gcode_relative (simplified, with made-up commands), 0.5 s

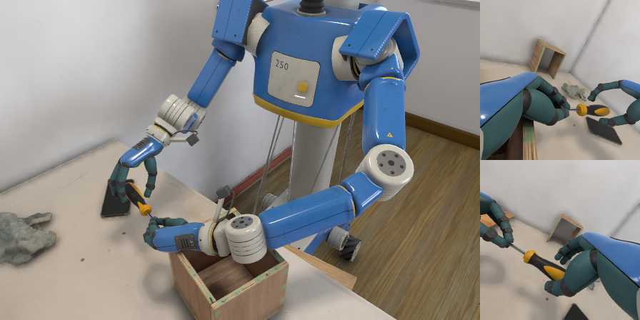R 639 -112 862, 38 15 -91, 90 -28 33, 46, tips 15 16 124, 23 76 125, 6 77 125. L 670 1 859, -28 -88 -38, -95 31 -2, 0, tips 15 -41 123, 23 -50 125, 6 -53 125. Base. Camera 1004 483 1443, -64 -49 -59, -61 79 0

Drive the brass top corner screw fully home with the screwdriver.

T1 G91 G1 X-3.9 Y-2.1 Z0.2 A-10.8 B-32.2 C3.2 S36.3
T1 M100 (thumb) 1.0 4.9 0.0
T1 M100 (index) 1.0 -4.8 0.0
T1 M100 (middle) -0.2 -5.7 0.0
T2 G91 G1 X0.0 Y0.0 Z0.0 A0.0 B0.0 C0.0 S0.2
